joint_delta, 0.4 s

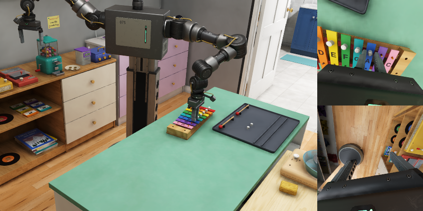R joints -2 128 1 118 -69 32 124, 350 -528 1146, 0 0 -100, 0 -100 0, 110. L joints 89 67 -115 118 -67 -12 31, 378 434 843, 0 0 -100, 96 -29 0, 22. Torso joints 755. Base. Camera 1978 586 1688, -88 -19 -44, -24 97 5

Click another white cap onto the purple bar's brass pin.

L499501500502500499501500
